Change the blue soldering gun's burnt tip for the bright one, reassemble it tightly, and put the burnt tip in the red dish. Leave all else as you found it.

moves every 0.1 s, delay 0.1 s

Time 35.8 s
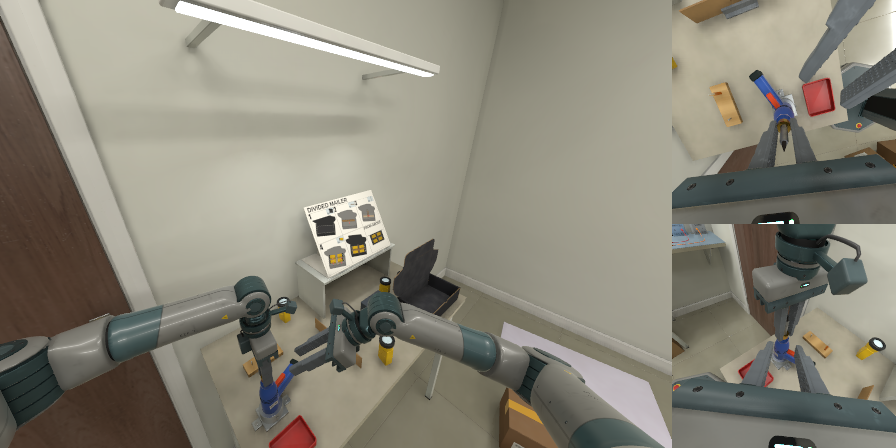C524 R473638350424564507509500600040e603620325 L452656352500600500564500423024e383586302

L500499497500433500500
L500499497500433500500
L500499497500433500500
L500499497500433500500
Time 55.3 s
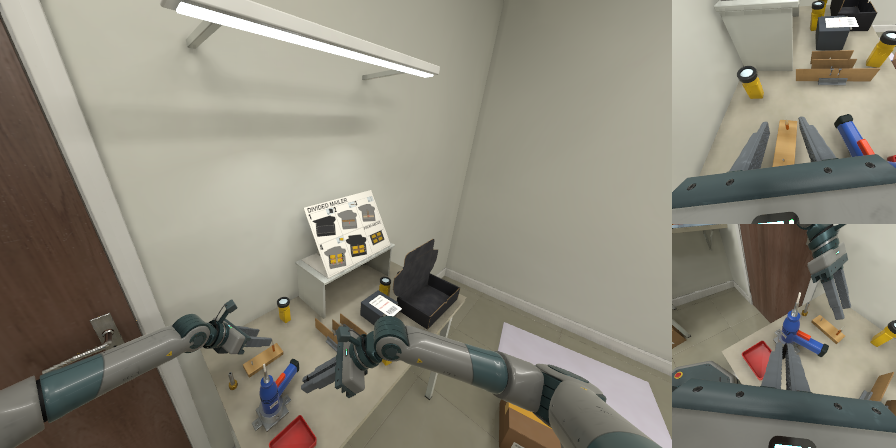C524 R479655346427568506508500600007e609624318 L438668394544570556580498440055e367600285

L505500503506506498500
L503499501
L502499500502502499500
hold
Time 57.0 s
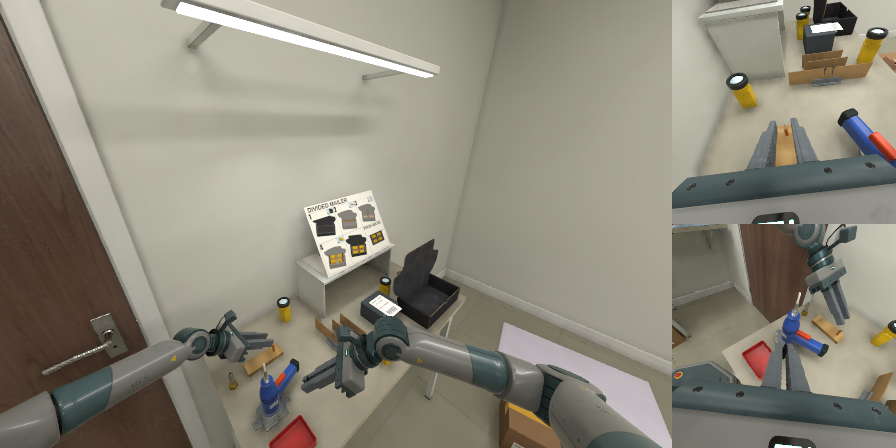C524 R479655346427568506508500600007e609624318 L441677397552563557574500432022e372609284

L508525507
L508520508
L508515507
L505510504
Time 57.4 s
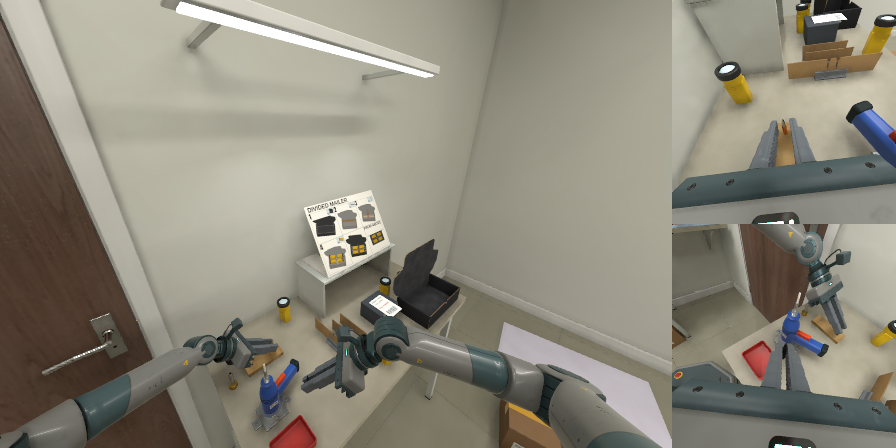C524 R479655346427568506508500600007e609624318 L444685400553563557573500432022e379615286

L503504501500500501497
L500500500500500501497
L500498499500500500481
hold
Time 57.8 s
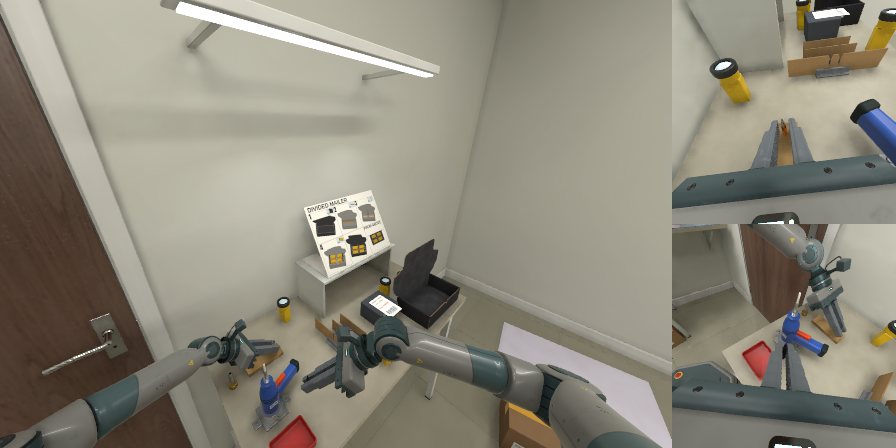C524 R479655346427568506508500600007e609624318 L444687401553563557573500432008e380616287

hold
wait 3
L500491498
L500483498
L500475499
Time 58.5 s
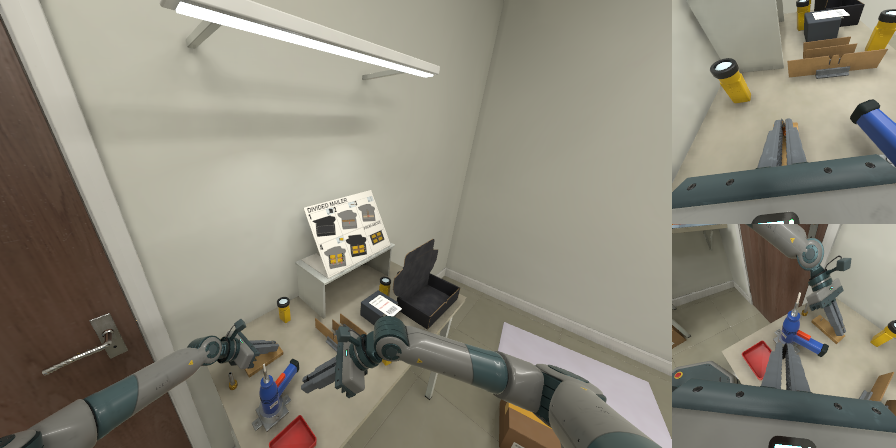C524 R479655346427568506508500600007e609624318 L444686401553563557574500432008e379614287

L499469498
L499460494
L497451488
L492450474500501500500
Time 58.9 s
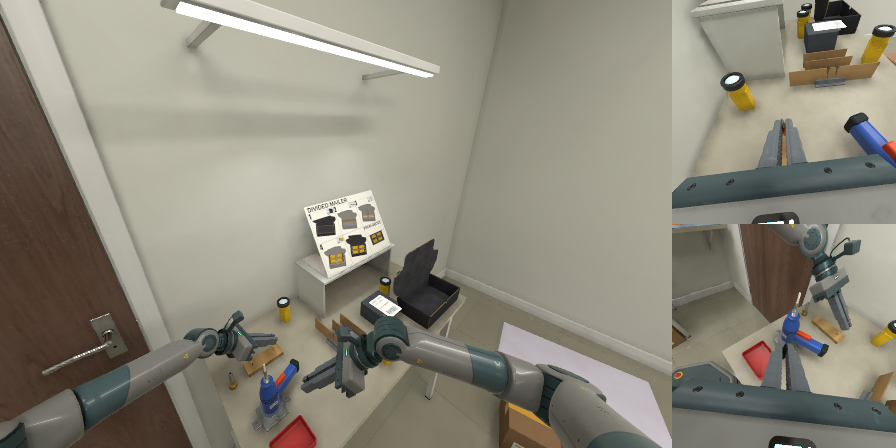C524 R479655346427568506508500600007e609624318 L444674400553563557574500432008e373606286

R500499498 L488452461e461469477
L485456451e458470469
L487457447500502500500
L494458445
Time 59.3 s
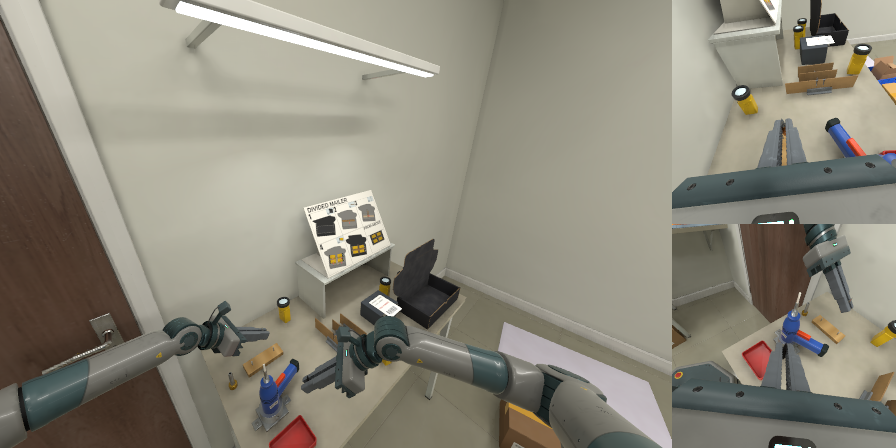C524 R479655346427568506508500600007e609624318 L440660390552563558574501432008e362598280

L504459446
L515458449
L525459452499502500500
L532460456
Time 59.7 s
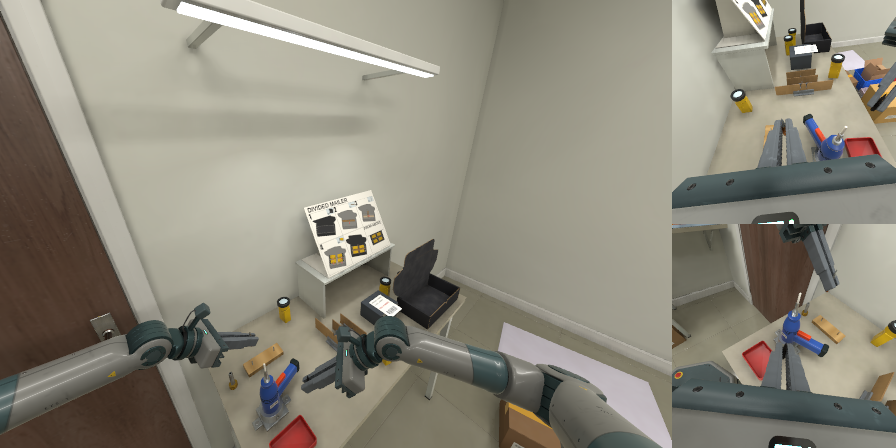C524 R479655346427568506508500600007e609624318 L441643370553563557573501432008e350590267

L535464460e497492499
L531475467e500497502
L525489474500501499500e502503502
L515501484e503505502
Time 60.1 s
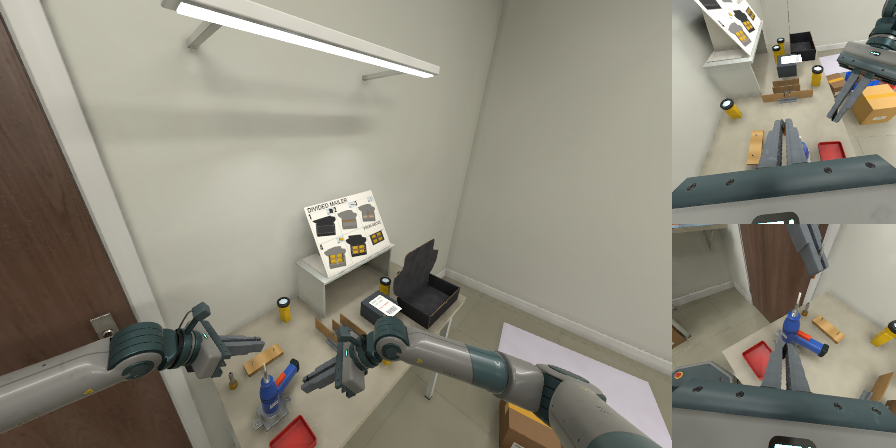C524 R479655346427568506508500600007e609624318 L452633357553563556572501431008e349589267

L507507492e502507500
L503508497500501500500
L501506499
L501503499
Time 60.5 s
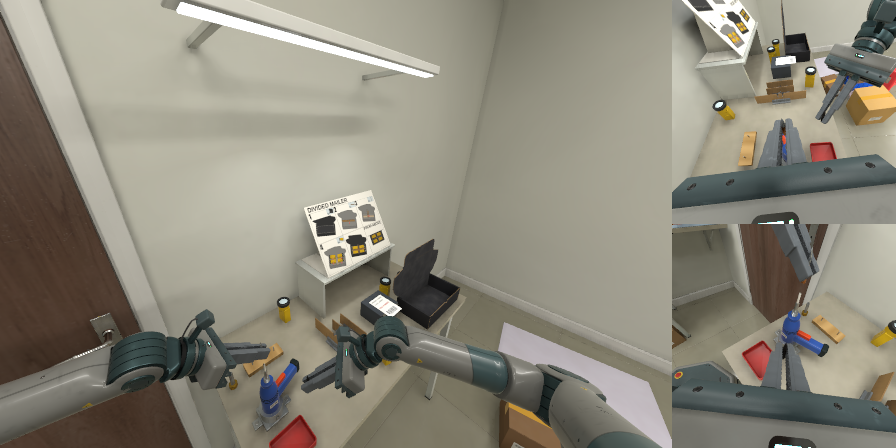C524 R479655346427568506508500600007e609624318 L454635354554563555571500430008e350590267

hold
hold
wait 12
L500500499
L500503499
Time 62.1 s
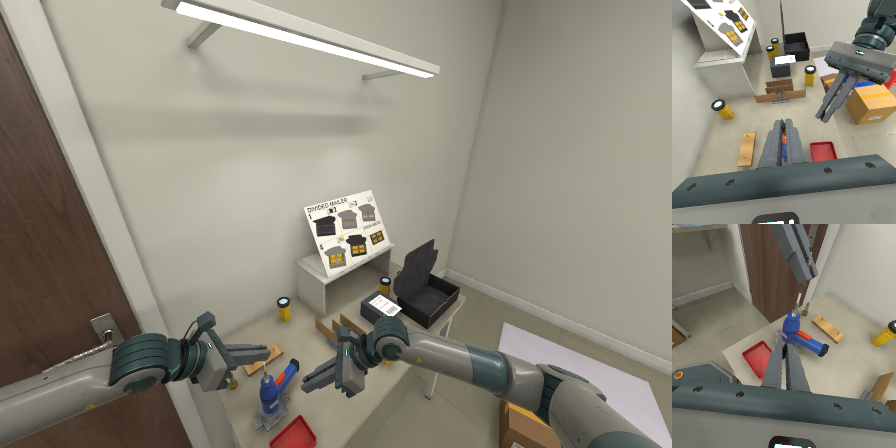C524 R479655346427568506508500600007e609624318 L455635354554563555571500430008e350591267

L500505499
L500506499
L499505499
L499505499
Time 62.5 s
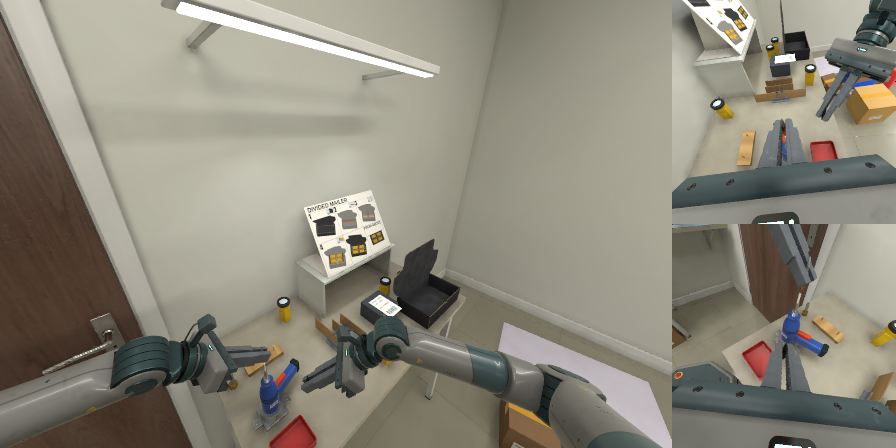C524 R479655346427568506508500600007e609624318 L454637354554563555571500430008e350592266

L499505499
L500504499
L500503499
L501503499
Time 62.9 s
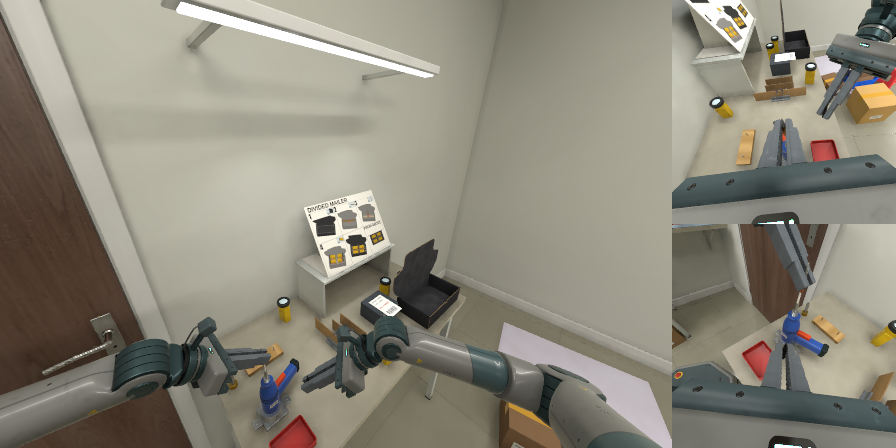C524 R479655346427568506508500600007e609624318 L454639354554563555571500430008e350593266

hold
L501502498
L500503498
L500504499
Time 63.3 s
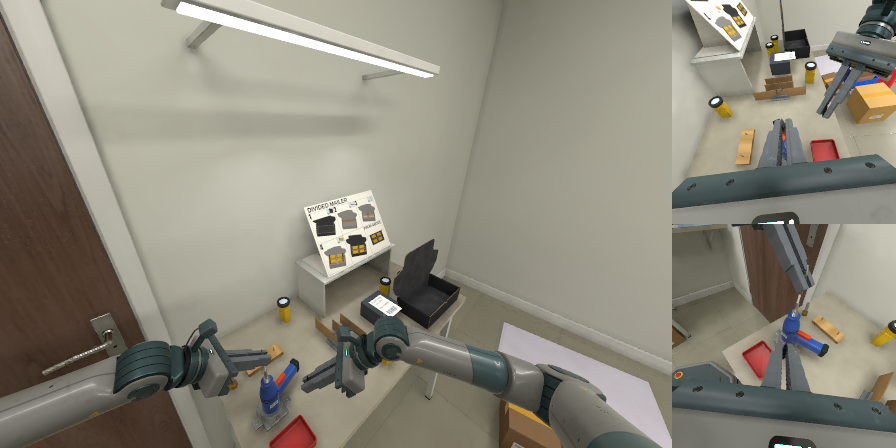C524 R479655346427568506508500600007e609624318 L454640354554563555571500430008e350594266

L500505499
L500505499
L500506499
L500506499
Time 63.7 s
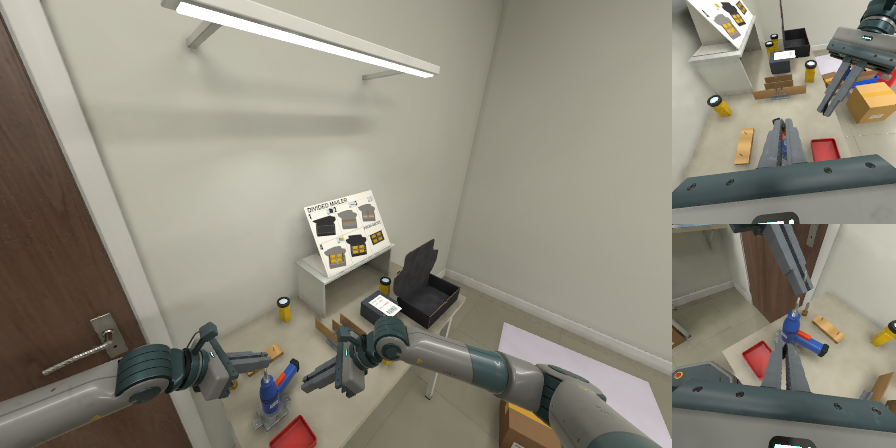C524 R479655346427568506508500600007e609624318 L454642354555563555571500430008e350595265

L500506499
L500506499
L500506499
L500506499
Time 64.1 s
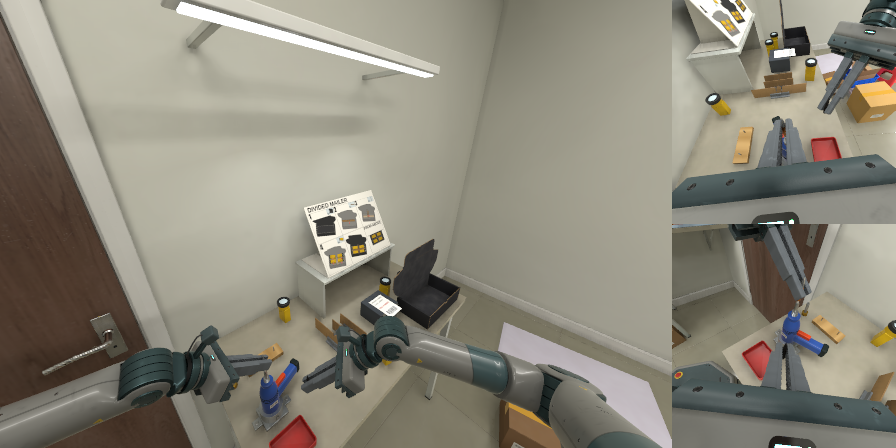C524 R479655346427568506508500600007e609624318 L454645354554563555571500430008e351597265

L500505499
hold
hold
hold
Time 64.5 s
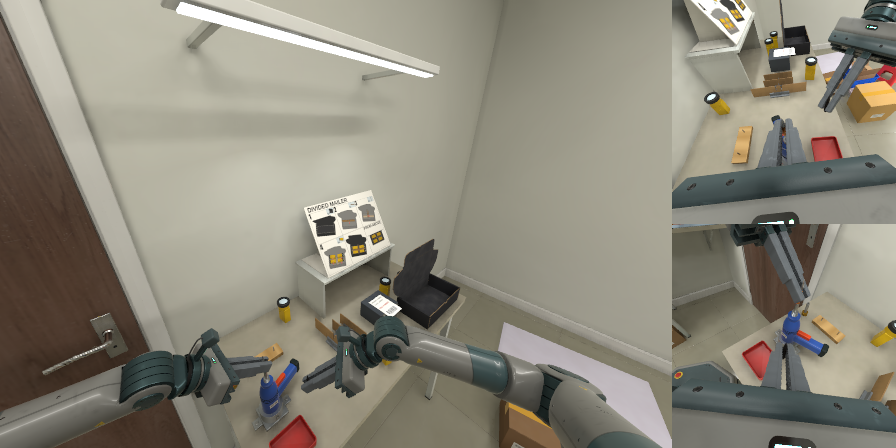C524 R479655346427568506508500600007e609624318 L454646354555563555571500430008e351598265

L500500499500500500517
hold
hold
hold
L498495495
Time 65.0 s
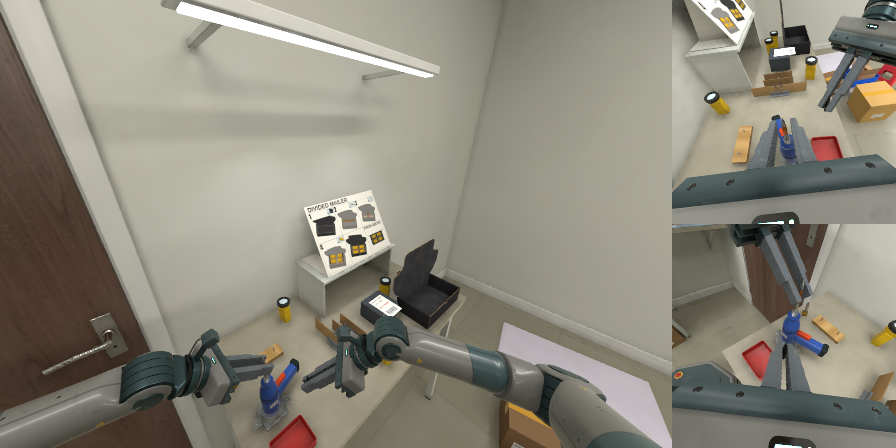C524 R479655346427568506508500600007e609624318 L454647354555563555571500430025e351598265

L493489490e493490493
L484485485499498501500e488485487
L475486483496495502500e486482484
L469493486493490504500e489486487
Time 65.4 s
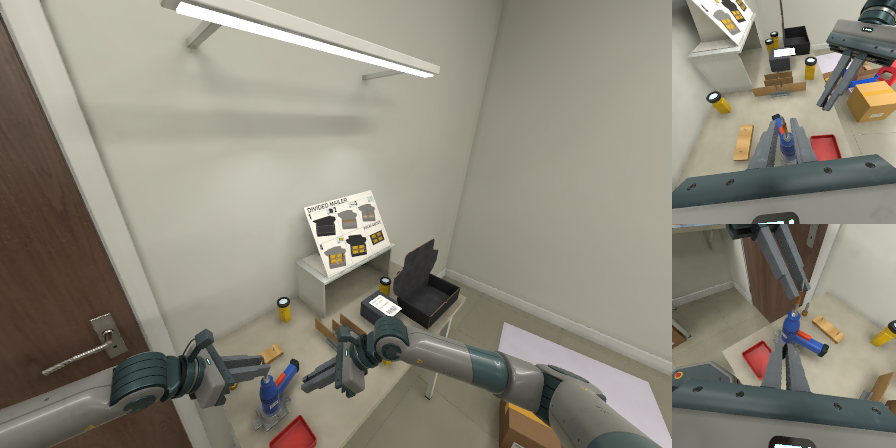C524 R479655346427568506508500600007e609624318 L451643351554564556572500431025e347594260

L468504492491487505500e494492493
L469513498489484506500e500496502
L470518501488483506500
L471519502487482507500
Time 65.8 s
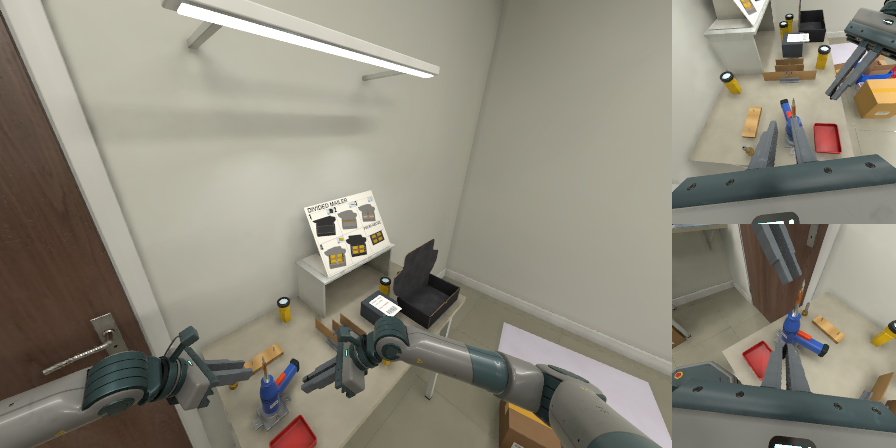C524 R479655346427568506508500600007e609624318 L439645349541573555582497443025e346592259

L471519502487482507500
L473518503487482506500
L475519505487483506500
L477519507487483505503
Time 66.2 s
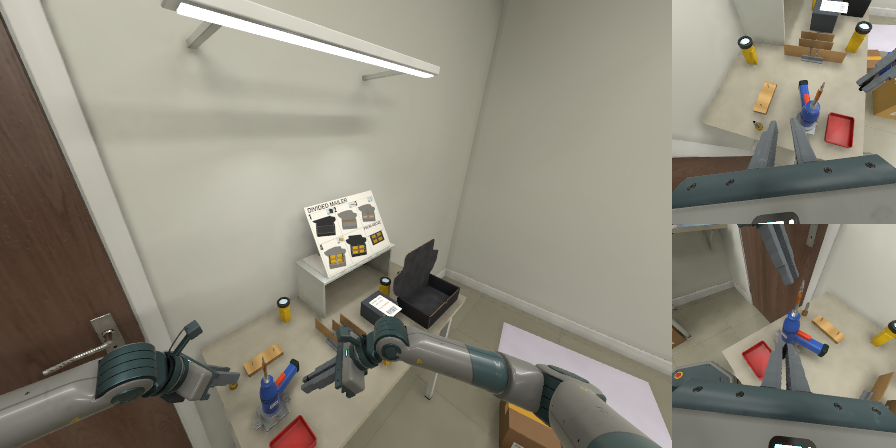C524 R479655346427568506508500600007e609624318 L430652350524583550593496463025e348592264

L479519509487483504500
L482519510486482503503
L485518512486482503500e518499529
L487518514486482502503
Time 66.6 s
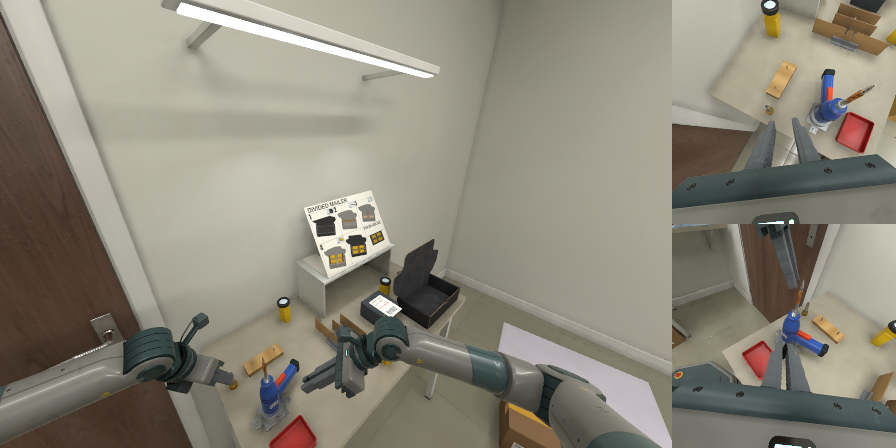C524 R479655346427568506508500600007e609624318 L423659353512591541598496480031e352593269

L490517516486483502500
L492518517486483501504
L494517519486483500500
L495517520486482500505
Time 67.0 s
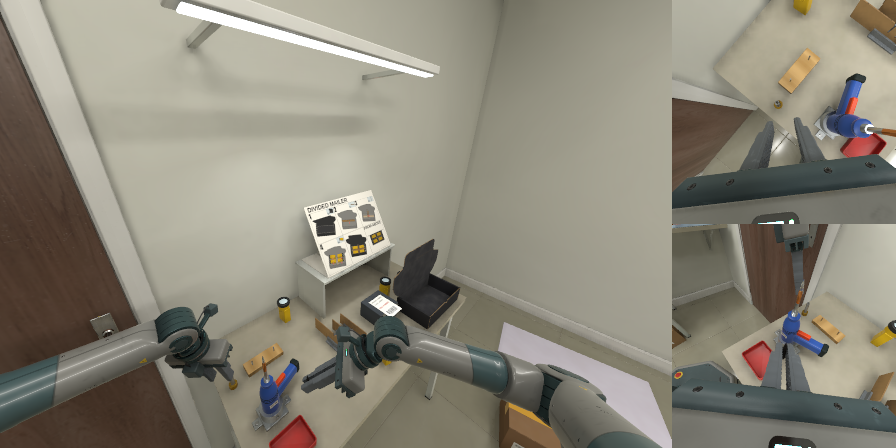C524 R479655346427568506508500600007e609624318 L419666360502597524600496505038e361593282

L497516520487482499500
L498515519488484499500
L498513516489486500500
L498510512491489500503
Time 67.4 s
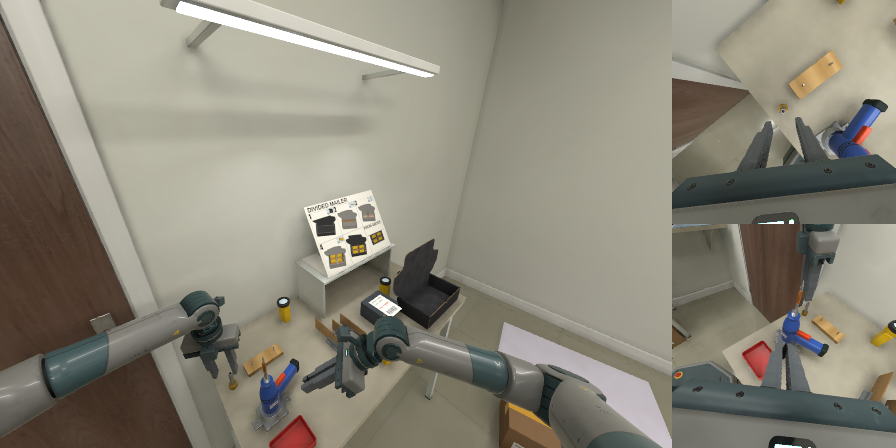C524 R479655346427568506508500600007e609624318 L417672367500600508597498526043e372595292

L499506508494492500500
L499503505497495500500
L500502502
L499501501
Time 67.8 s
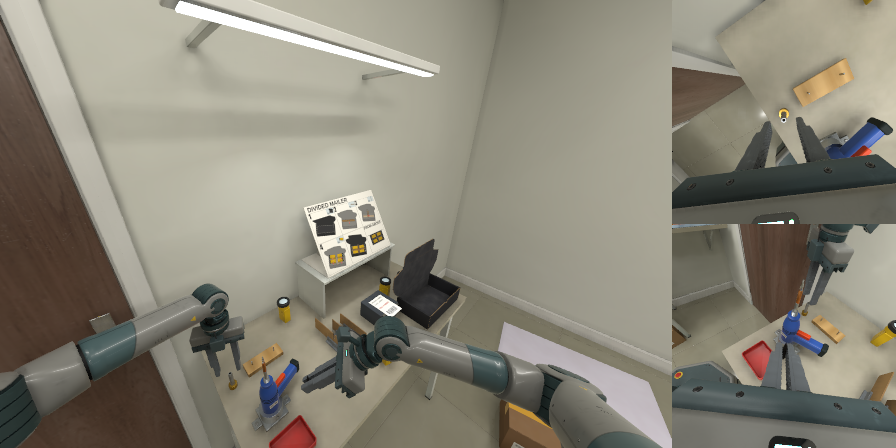C524 R479655346427568506508500600007e609624318 L417674370500600500594500534046e377595295

hold
L500499500500500500500
hold
hold
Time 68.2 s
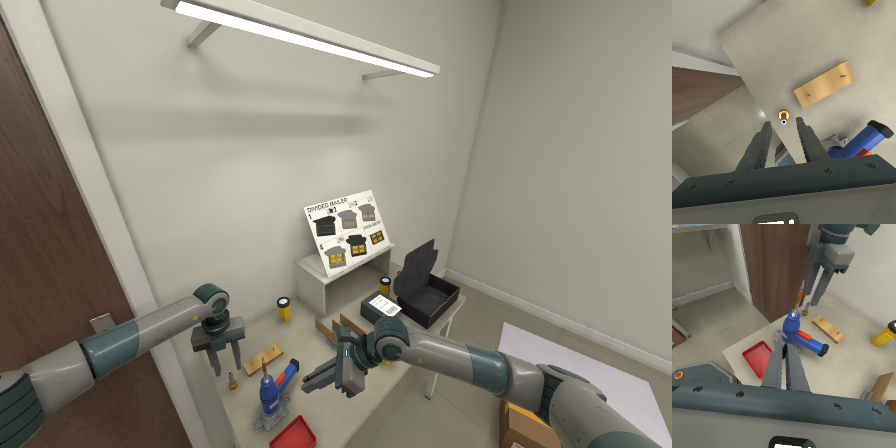C524 R479655346427568506508500600007e609624318 L417675371500600500594500535046e378595296

hold
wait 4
L499509498500500500490
L499519498500500500482
L499528498
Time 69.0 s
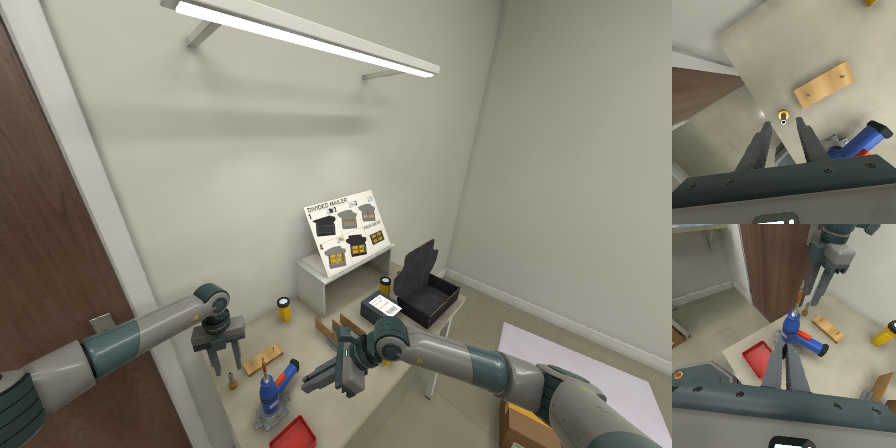C524 R479655346427568506508500600007e609624318 L417676371500600500594500535028e378597296

L499530499500499500496
L500528499
L499522499
L500514498
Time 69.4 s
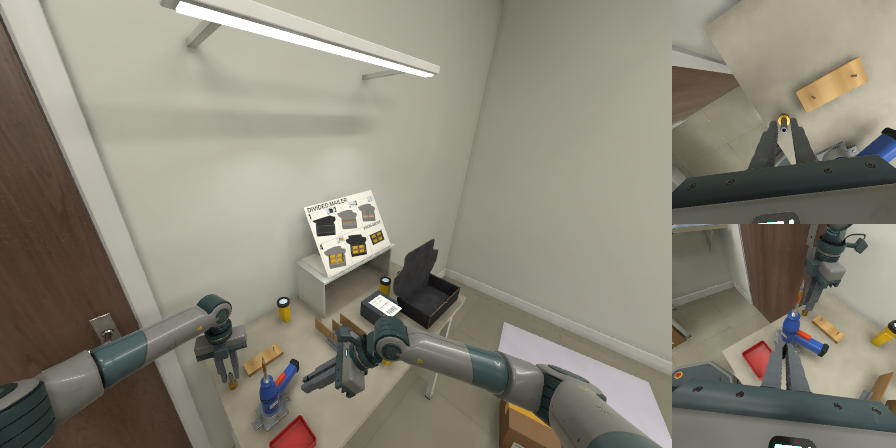C524 R479655346427568506508500600007e609624318 L417687371500600499593500536024e381602296

hold
hold
L500499499501500500483
hold
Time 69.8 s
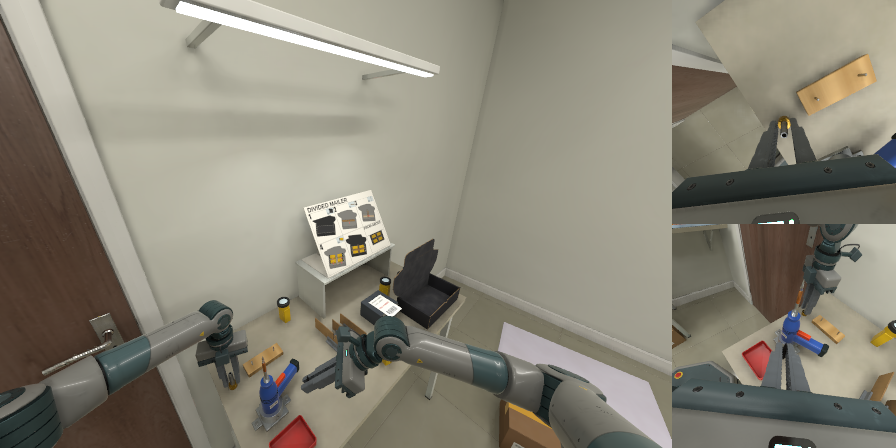C524 R479655346427568506508500600007e609624318 L417689371500600500593500536024e381603295

hold
hold
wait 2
L500489499500498500500
L500479499500495500500
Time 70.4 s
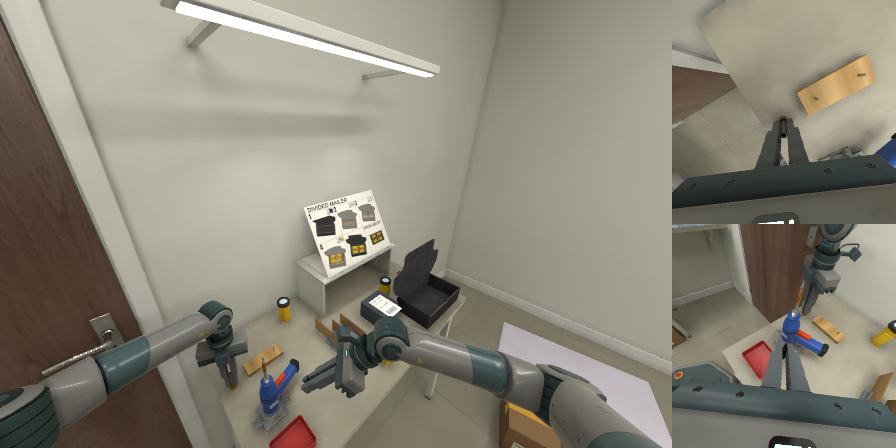C524 R479655346427568506508500600007e609624318 L417689371500600500593500536011e381602295

L499466499500492500500
L499459498500490500500
L500449498499487500500
L500441499499485500500
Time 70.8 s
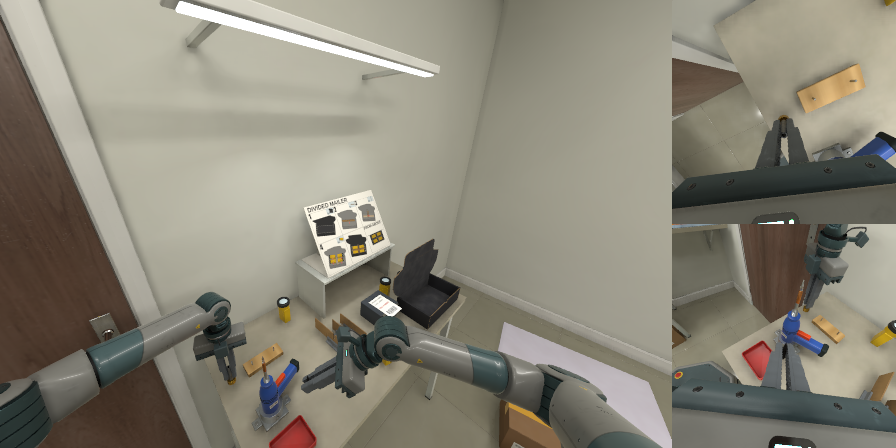C524 R479655346427568506508500600007e609624318 L417678370500600500589500545011e377596295

L500436499499483500500
L500434498500483500500
L504434497500482500500
L509435494500482500500
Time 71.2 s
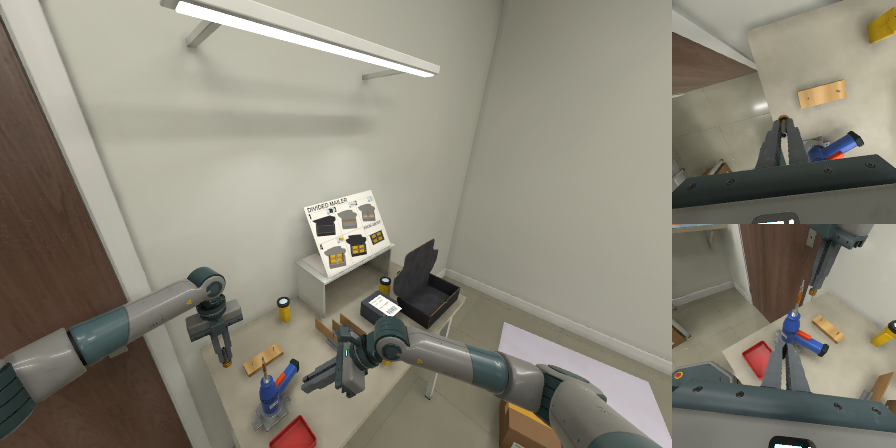C524 R479655346427568506508500600007e609624318 L417656370500600500578500562011e374586296

L519440489499481500500
L529446484499481500500
L540456478499481500500
L547464474499482500500
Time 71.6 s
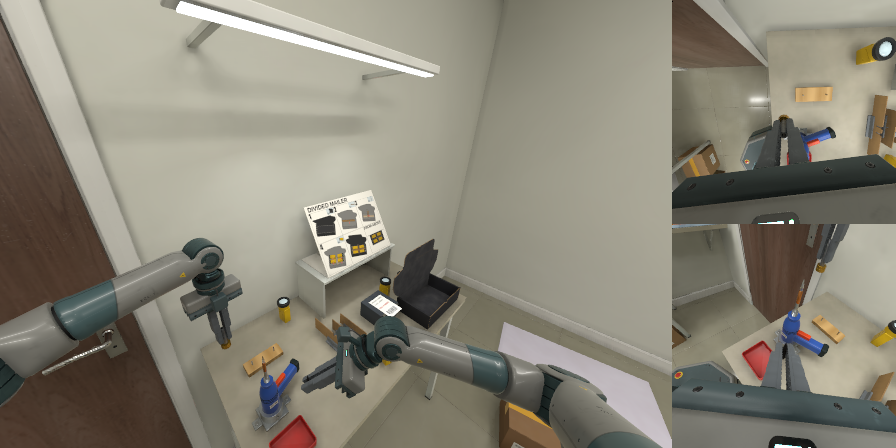C524 R479655346427568506508500600007e609624318 L424636367500600500562500578011e375578298

L552471472500483500500e513480512
L553475472500484500500e516475514
L552478472499484500500e519478515
L547483474499483499500e519480514
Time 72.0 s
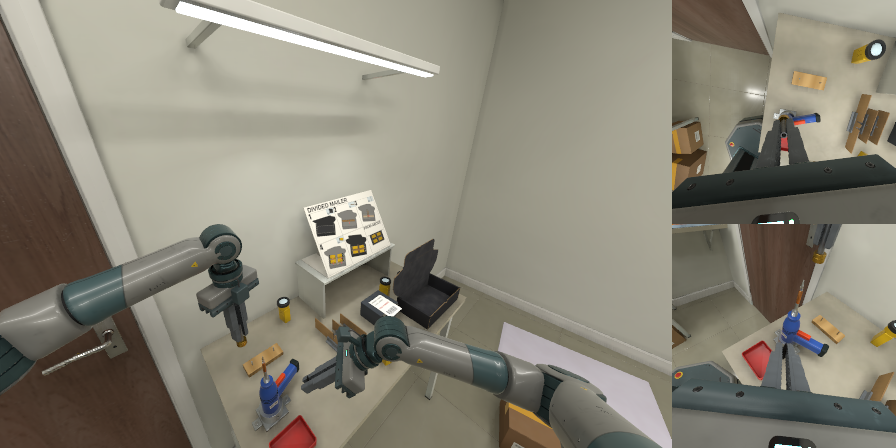C524 R479655346427568506508500600007e609624318 L442626358499600501545500589011e380571303

L533494481499481499500e511483508
L517505489500479499500e507491505
L506514495500478499500e503502502
L501517498500478499500
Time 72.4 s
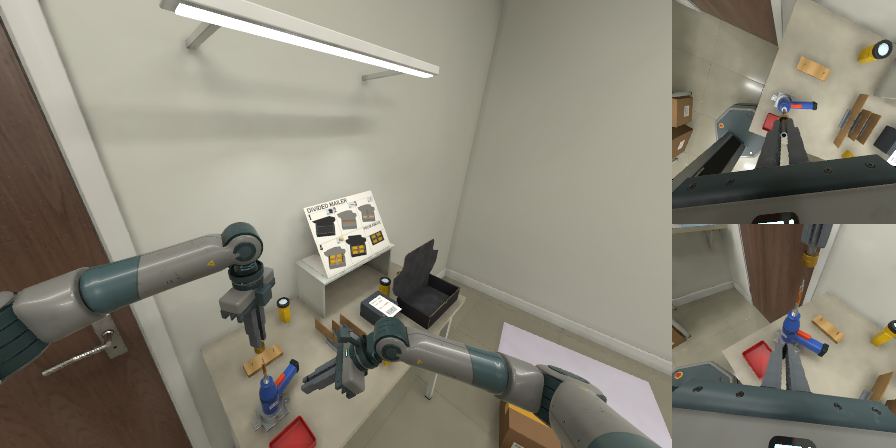C524 R479655346427568506508500600007e608624318 L452625352499600500523500597011e382567305

L499515499500480499500
L499513499500483500500
L499509498500487500500
L500506498500491500500
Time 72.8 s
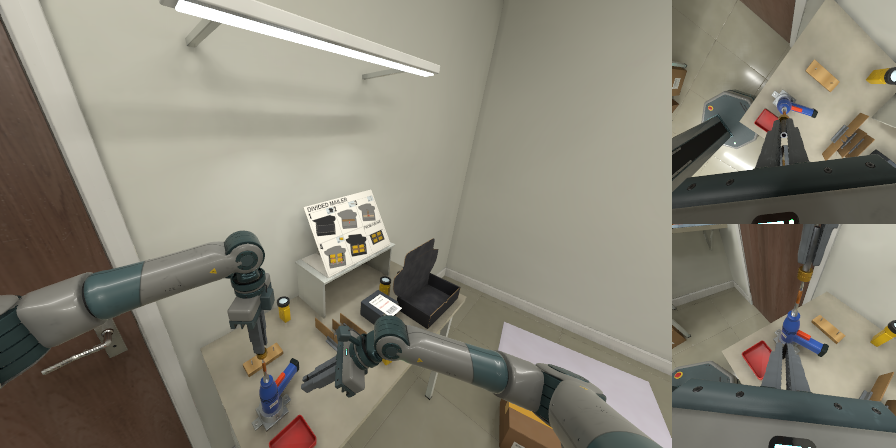C524 R479654346427568506508500600007e609624318 L452629352500600500499500600011e382569305

L500503499
hold
hold
hold
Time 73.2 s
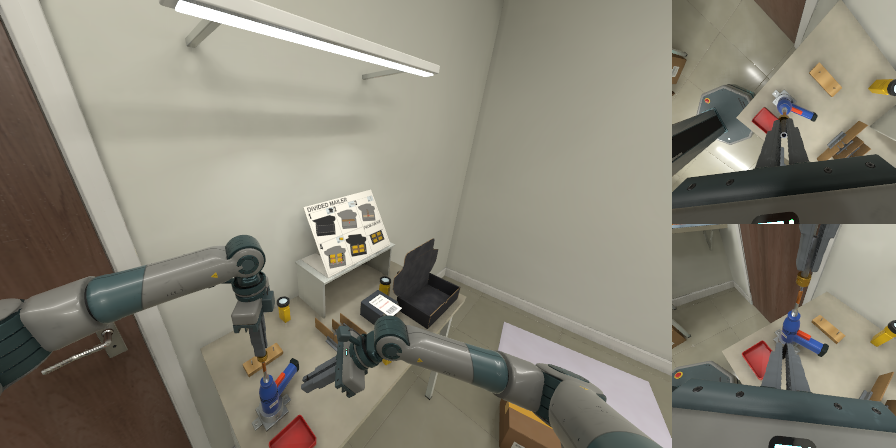C524 R479654346427568506508500600007e609624318 L453631352500600499494501600011e382570305

L499499498
L499501498
L499504498
L499505499
L500506499
L500506499
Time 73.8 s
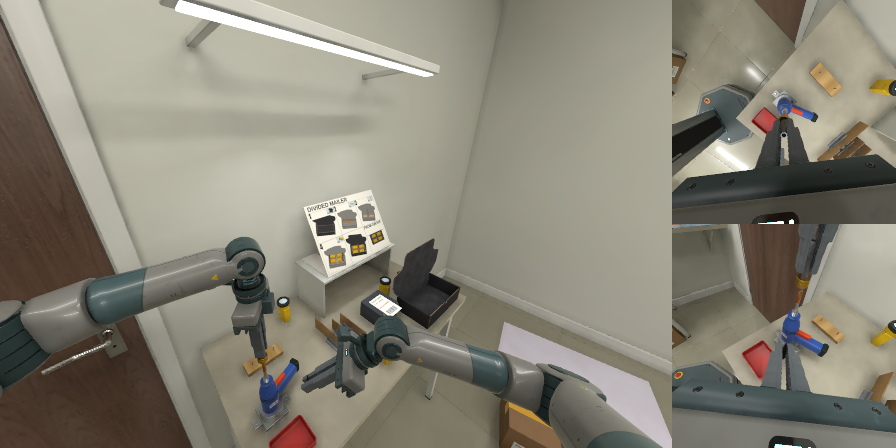C524 R479654346427568506508500600007e609624318 L452632352500600499494501600011e382571304

L500506498
L500505498
L499506498
L499506499
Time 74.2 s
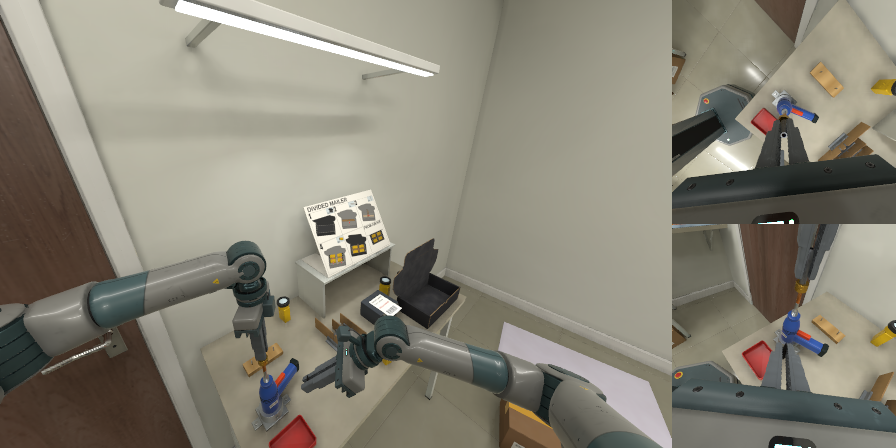C524 R479654346427568506508500600007e609624318 L452634352500600499494501600011e382572304

L499506499
L500506499
L500506499
L500506499
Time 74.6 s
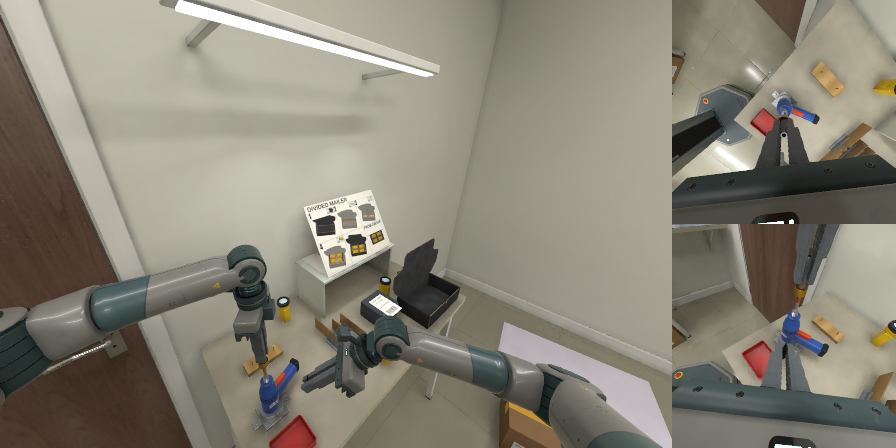C524 R479654346427568506508500600007e609624318 L452637352500600499494501600011e382573304

L500505498
L499505498
L500505498
L500506498
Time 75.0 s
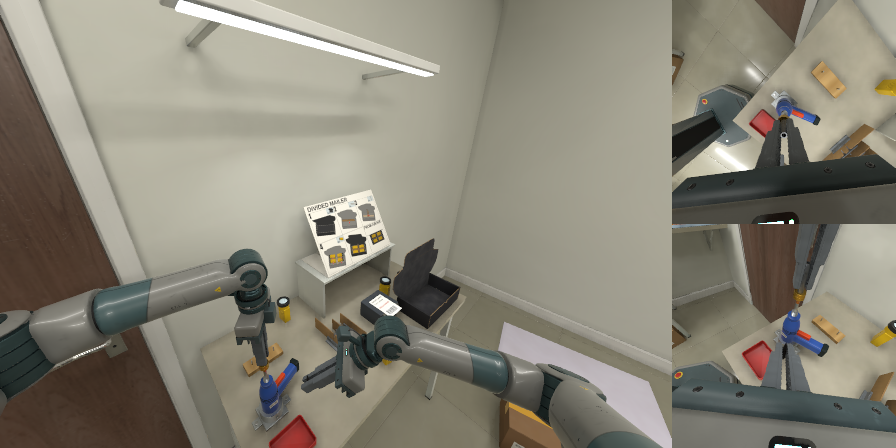C524 R479654346427568506508500600007e609624318 L452640352500600500494500600011e382575304

L500506498
L500506498
L500506498
L500506498
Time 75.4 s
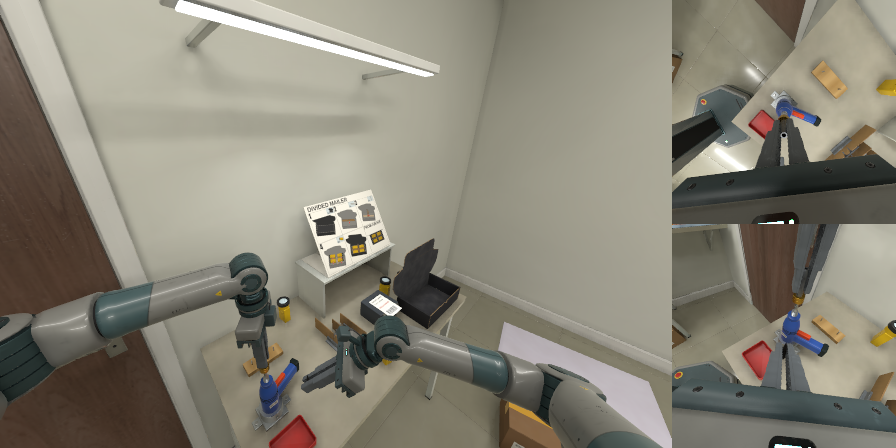C524 R479654346427568506508500600007e609624318 L452642352500600500494500600011e382576304

L500506498
L500506498
L500506498
L500506498
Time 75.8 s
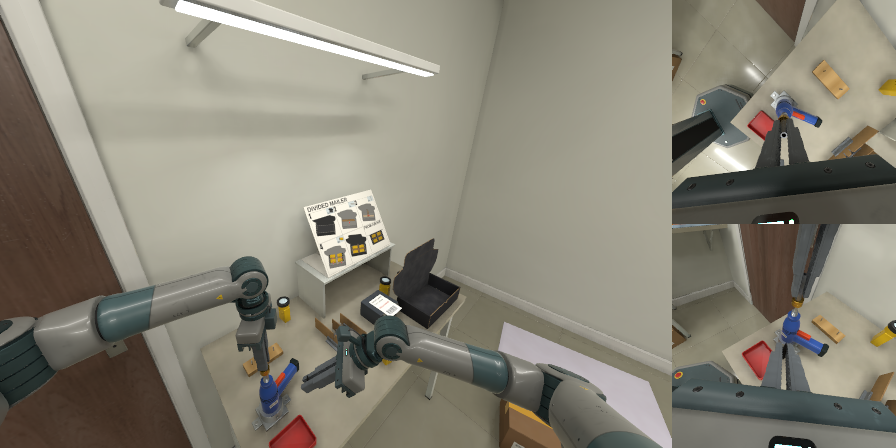C524 R479654346427568506508500600007e609624318 L452644352500600500494500600011e382578304

L500507498500500500500
L500507498
L500506498
L500506498
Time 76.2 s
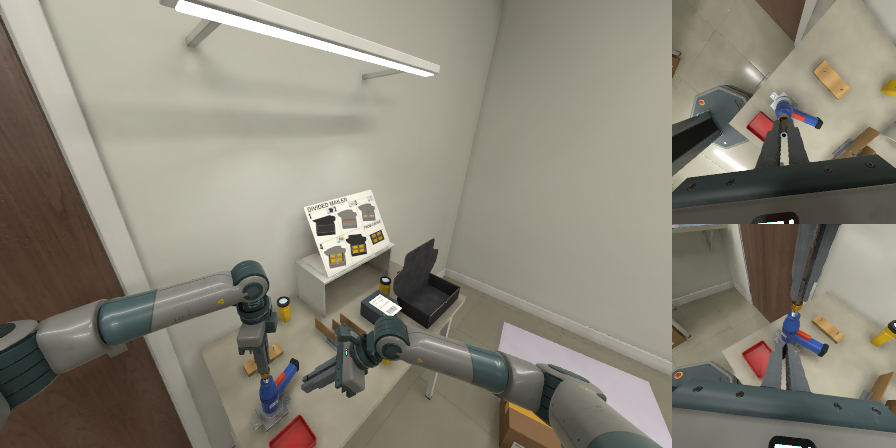C524 R479654346427568506508500600007e609624318 L452647352500600500494500600011e383579304

L500506498
L500506498
L500506498
L500506498
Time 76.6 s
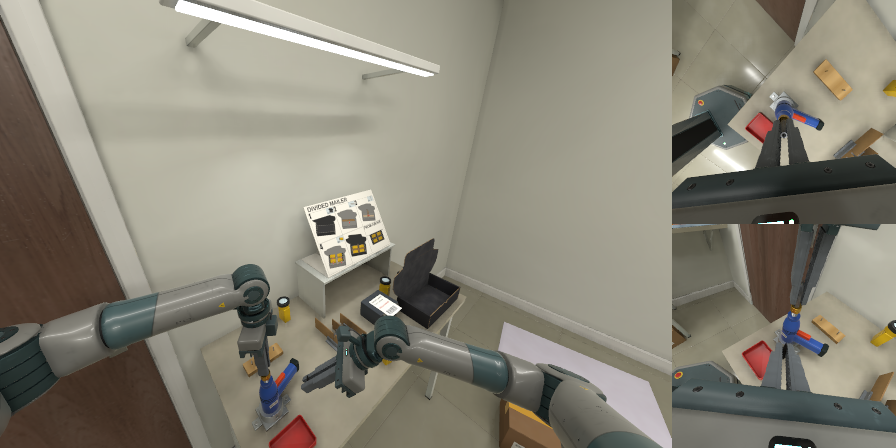C524 R479654346427568506508500600007e609624318 L452649352500600500493500600011e383581303

L500506498
hold
hold
hold
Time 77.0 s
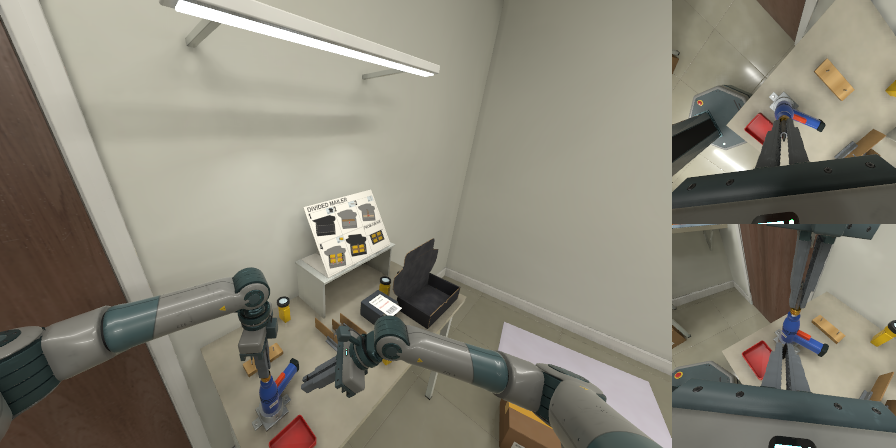C524 R479654346427568506508500600007e609624318 L452651352500600500494500600011e383582303

L500499499
hold
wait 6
L500499499500500500522
hold
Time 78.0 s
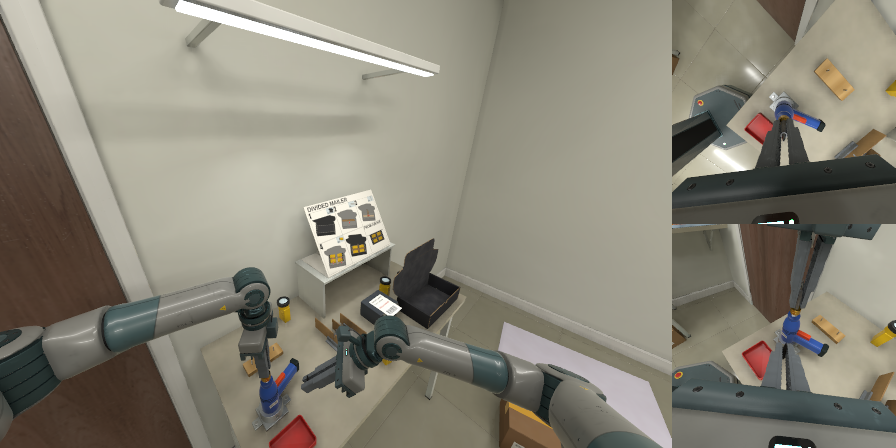C524 R479654346427568506508500600007e609624318 L452651352500600500494500600023e383582303

hold
L499499498
L499500498
L499506498
L500511498
